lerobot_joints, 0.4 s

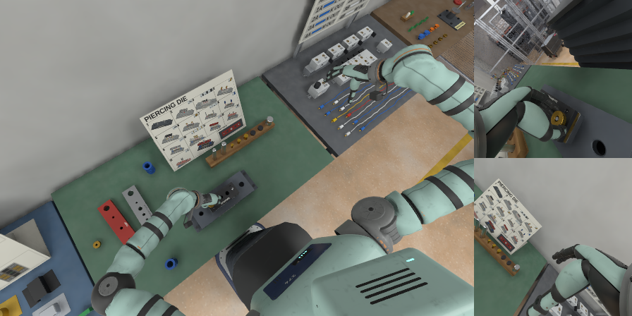R joints 43 128 -29 111 136 -67 33, 376 -441 1303, 0 0 -100, 100 0 0, 81, tips 13 -10 103, 20 89 104, 5 90 105. L joints 71 45 -90 97 124 -49 -47, 379 54 932, 0 0 -100, 32 95 1, 23, tips 12 -21 105, 20 -57 106, 6 -57 106. Torso joints 356. Base. Camera 243 118 1844, 24 -28 -93, -61 -79 8
{"right_j1.pos": 42.7, "right_j2.pos": 127.6, "right_j3.pos": -29.4, "right_j4.pos": 110.7, "right_j5.pos": 135.8, "right_j6.pos": -67.1, "right_j7.pos": 32.6, "right_grip.pos": 100, "right_thumb_x.pos": 12.6, "right_thumb_y.pos": -10.4, "right_thumb_z.pos": 103.3, "right_index_x.pos": 19.9, "right_index_y.pos": 88.9, "right_index_z.pos": 104.3, "right_middle_x.pos": 5.3, "right_middle_y.pos": 89.6, "right_middle_z.pos": 105.3, "left_j1.pos": 70.9, "left_j2.pos": 45.3, "left_j3.pos": -89.6, "left_j4.pos": 97.0, "left_j5.pos": 124.1, "left_j6.pos": -49.3, "left_j7.pos": -47.5, "left_grip.pos": 29, "left_thumb_x.pos": 12.1, "left_thumb_y.pos": -20.9, "left_thumb_z.pos": 104.9, "left_index_x.pos": 20.2, "left_index_y.pos": -56.8, "left_index_z.pos": 105.9, "left_middle_x.pos": 5.8, "left_middle_y.pos": -57.0, "left_middle_z.pos": 106.0, "t1.pos": 355.7, "forward.pos": 0.0, "left.pos": 0.0, "turn_left.pos": 0.0}

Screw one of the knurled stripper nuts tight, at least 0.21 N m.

{"right_j1.pos": 42.7, "right_j2.pos": 127.5, "right_j3.pos": -29.4, "right_j4.pos": 110.6, "right_j5.pos": 135.9, "right_j6.pos": -67.2, "right_j7.pos": 32.6, "right_grip.pos": 100, "right_thumb_x.pos": 12.6, "right_thumb_y.pos": -10.3, "right_thumb_z.pos": 103.3, "right_index_x.pos": 20.0, "right_index_y.pos": 88.9, "right_index_z.pos": 104.3, "right_middle_x.pos": 5.4, "right_middle_y.pos": 89.6, "right_middle_z.pos": 105.3, "left_j1.pos": 70.8, "left_j2.pos": 41.0, "left_j3.pos": -87.1, "left_j4.pos": 90.1, "left_j5.pos": 134.1, "left_j6.pos": -63.9, "left_j7.pos": -60.5, "left_grip.pos": 9, "left_thumb_x.pos": 13.4, "left_thumb_y.pos": -30.9, "left_thumb_z.pos": 102.5, "left_index_x.pos": 19.2, "left_index_y.pos": -50.7, "left_index_z.pos": 104.5, "left_middle_x.pos": 4.7, "left_middle_y.pos": -53.1, "left_middle_z.pos": 104.1, "t1.pos": 355.2, "forward.pos": 0.1, "left.pos": 0.0, "turn_left.pos": 0.0}
